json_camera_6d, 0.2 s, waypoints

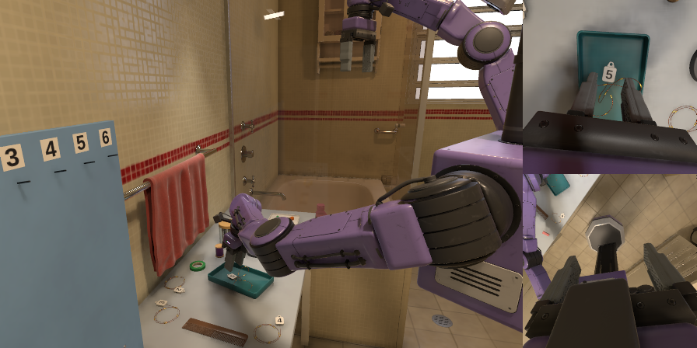R 267 -298 891, 1 97 26, 76 -18 63, 94. L -87 286 1019, -20 88 42, 65 -20 73, 36. Base. Camera 601, -1 -97 -26
{"right": {"position": [0.267, -0.298, 0.891], "rotation": [-0.651, -0.190, 0.735, 0.759, -0.178, 0.626], "gripper": 0.094}, "left": {"position": [-0.087, 0.286, 1.019], "rotation": [-0.735, -0.419, 0.532, 0.648, -0.204, 0.734], "gripper": 0.036}, "base": [0.000, 0.000, 0.000]}

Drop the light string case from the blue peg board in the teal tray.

{"right": {"position": [0.267, -0.298, 0.891], "rotation": [-0.651, -0.191, 0.735, 0.759, -0.178, 0.626], "gripper": 0.094}, "left": {"position": [-0.076, 0.240, 0.995], "rotation": [-0.736, -0.416, 0.534, 0.648, -0.205, 0.734], "gripper": 0.036}, "base": [0.000, 0.000, 0.001]}
